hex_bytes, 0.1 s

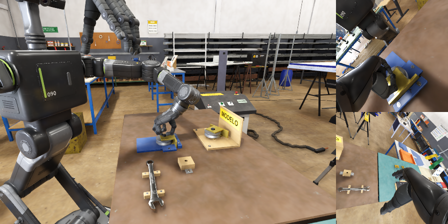R -115 -9 372, 0 100 0, 94 0 -34, 96, tips 15 -12 123, 21 106 124, 4 106 125, -13 107 122, -28 104 102. L -21 357 724, -1 100 -1, 100 0 -8, 5, tips 18 -32 107, 18 -60 108, 7 -45 63, -11 -43 56, -22 -42 51. Base. Camera 394, 0 32 95, 100 1 0

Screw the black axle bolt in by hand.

8008008008008008000008008008008008008008008008008008008008008008008098028007ED7F8738F1980081980D8007E680D800800800800800800800800800800800800
